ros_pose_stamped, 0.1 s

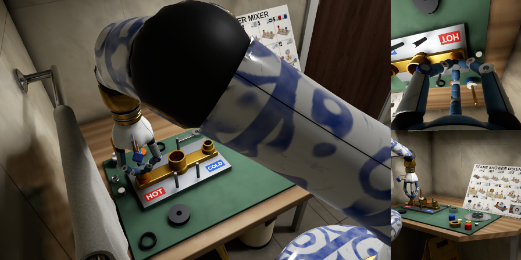R 555 219 83, 1 0 -100, 65 76 0, 13, tips 0 -14 146, 13 7 146, -13 7 147. Camera 76 300 566, 69 -34 -64, -48 -87 -6
pose: {position: {x: 0.5548, y: 0.2190, z: 0.0830}, orientation: {x: 0.349, y: 0.937, z: 0.001, w: 0.003}}
gripper: {position: 0.0132}
thumb: {thumb_x: 0.0000, thumb_y: -0.0142, thumb_z: 0.1462}
index: {index_x: 0.0133, index_y: 0.0070, index_z: 0.1456}
middle: {middle_x: -0.0127, middle_y: 0.0072, middle_z: 0.1466}

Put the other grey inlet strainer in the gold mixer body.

pose: {position: {x: 0.5547, y: 0.2190, z: 0.0830}, orientation: {x: 0.349, y: 0.937, z: 0.001, w: 0.003}}
gripper: {position: 0.0150}
thumb: {thumb_x: 0.0000, thumb_y: -0.0151, thumb_z: 0.1461}
index: {index_x: 0.0143, index_y: 0.0080, index_z: 0.1456}
middle: {middle_x: -0.0137, middle_y: 0.0082, middle_z: 0.1466}
